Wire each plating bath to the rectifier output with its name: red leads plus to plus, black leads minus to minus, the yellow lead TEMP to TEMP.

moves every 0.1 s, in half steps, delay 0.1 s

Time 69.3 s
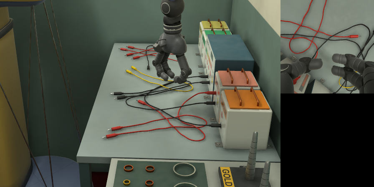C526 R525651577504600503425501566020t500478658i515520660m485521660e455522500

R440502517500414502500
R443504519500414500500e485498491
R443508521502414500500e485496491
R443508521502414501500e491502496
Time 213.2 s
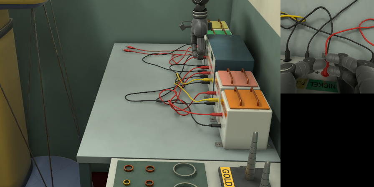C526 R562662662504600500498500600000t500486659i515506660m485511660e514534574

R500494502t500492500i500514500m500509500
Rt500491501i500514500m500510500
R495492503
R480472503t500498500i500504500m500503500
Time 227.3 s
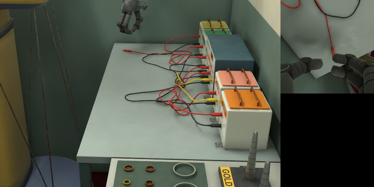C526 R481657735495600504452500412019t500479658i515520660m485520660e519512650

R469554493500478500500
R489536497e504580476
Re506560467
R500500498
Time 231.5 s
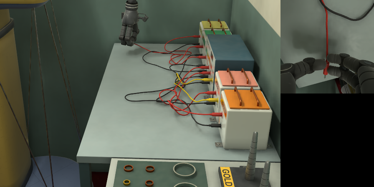C526 R486664728495600503451500413001t500486657i515508659m485511660e522525634

R547452426500578500500
R552474419500582500500
R552482419498584500500
R550488421498584500500
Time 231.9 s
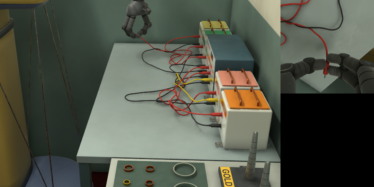C526 R497654712497600506412500453001t500486658i515508659m485511660e522523610

R550492421500584498500e487506400
R548494422500582498500e484504405
R550494421498582499500e482510412
R552498421498584500500e479512417
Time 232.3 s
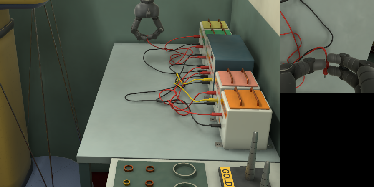C526 R507653697500600507400500506001t500486658i515508659m485511660e520524594

R552498421500584500500e475510420
R553498423500584498500e475508420
R551500423498584499500e476512430
R553502423498584499500e475514434
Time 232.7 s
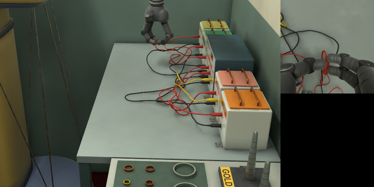C526 R520653677504600505428499570001t500486658i515508659m485511660e514527572

R559498423498582499500e475510440
R564504420498576499500e474508439
R571506416500568498500e473508443
R583516421500546498500e479510458
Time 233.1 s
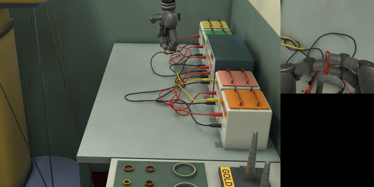C526 R532654662506600501473500596001t500487658i515508660m485511660e510528562

R593520435498526499500
R581526463
R561524489500502498500
R530514503
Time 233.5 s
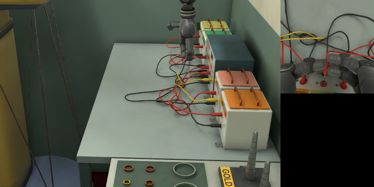C526 R552659647505600500498500600001t500487658i515508660m485511660e507531558

hold
R497496503i500483490
Rt500517490i500485492m500485492
Rt500515491i500487493m500486493
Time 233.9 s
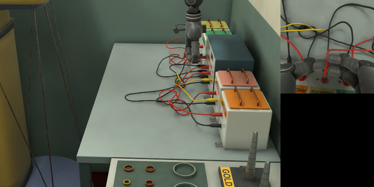C526 R555660647506600500497500600001t500487658i515508660m485511660e507531558

R499498502500500500500i500486492
Rt500516490
hold
hold
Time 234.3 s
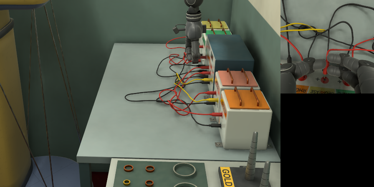C526 R555660648506600500497500600001t500486659i515508660m485511660e507531558

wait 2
R499498502
R503500503500496500500
R507502504500494502500
R509502504
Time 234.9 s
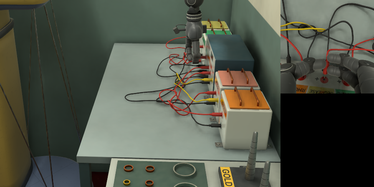C526 R556661648506600500495500600001t500486659i515509660m485511660e508531558

R509502504500498500500
R509502502
R509502502
R509502502
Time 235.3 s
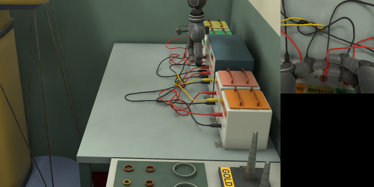C526 R558662648505600501494500600001t500486659i515509660m485511660e508532560

R509500502
R509496502
R509494502t500518488i500484490m500484491
R511494501t500521485i500481488m500482489
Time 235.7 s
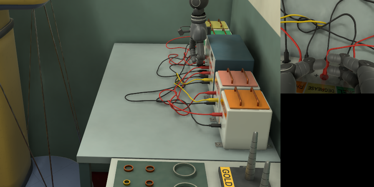C526 R560662648505600501494500600001t500486659i515509661m485510660e508533560

R513494501t500522484i500480487m500481488
R515494502
R517492502
R519490501e504490507
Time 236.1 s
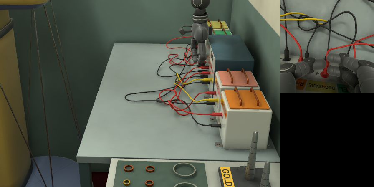C526 R561662648505600501494500600000t500486659i515508660m485510660e509533561

R515492502
R513492503
hold
hold
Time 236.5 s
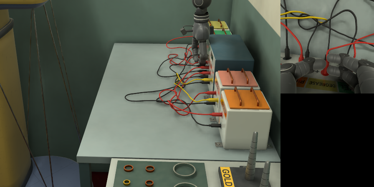C526 R562662647505600500494500600000t500486659i515508660m485510660e509531562

R507492502t500520486i500484490m500483490
R500492502t500510493i500495495m500493495
Rt500497499i500507499m500505499
Rt500492501i500512500m500510500
Rt500491501i500512500m500511500
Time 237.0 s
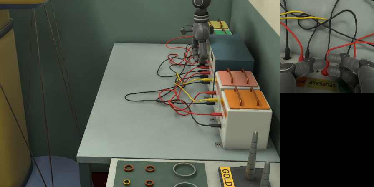C526 R562661647505600500494500600004t500485658i515511659m485512660e509531561

R495492503t500493501m500508501
R484474504t500498499i500503500m500503500
R474454503t500500499
R455442503i500499500m500499500
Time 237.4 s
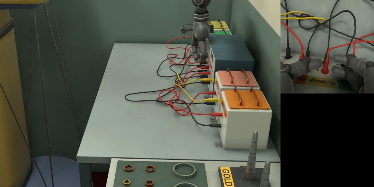C526 R561659648506600501494500600021t500478659i515521660m485521660e509530560

R439438505t500497500i500503500m500503500
R429440506t500490501i500510500m500510500e487470472
R423448505t500490500
R421454506t500493500e490468478
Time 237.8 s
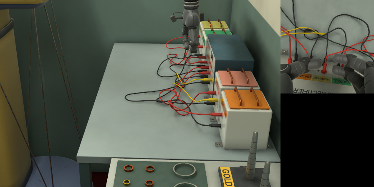C526 R550647648506600501494500600026t500475658i515523660m485523660e506523554

R421462506
R429466506e494450493
R445474504e498452500
R470484504e497484495
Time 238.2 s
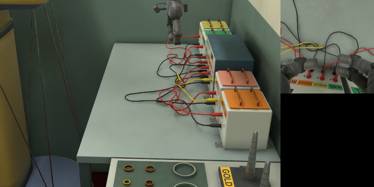C526 R532638649507600501494500600040t500468658i515531660m485531660e504513551

R488492503e499500496
hold
hold
hold
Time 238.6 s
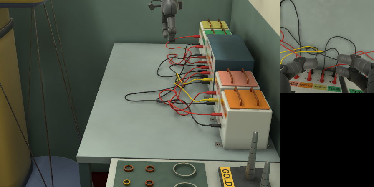C526 R530637649506600500494500600040t500468658i515531660m485531660e504512551

hold
R497496505
R497494505
hold
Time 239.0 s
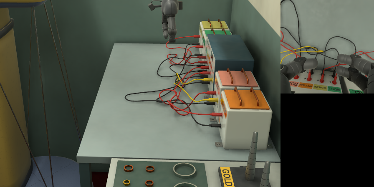C526 R530637649505600501494500600040t500468658i515531660m485531660e504512551

hold
hold
hold
hold
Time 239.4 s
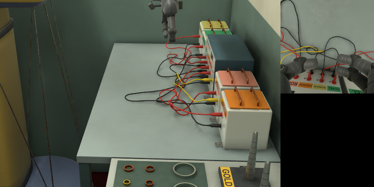C526 R530637649505600501494500600040t500468658i515531660m485531660e504512551

hold
hold
hold
hold
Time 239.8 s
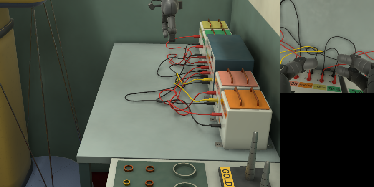C526 R530637649505600501494500600040t500468658i515531660m485531660e504512551

done
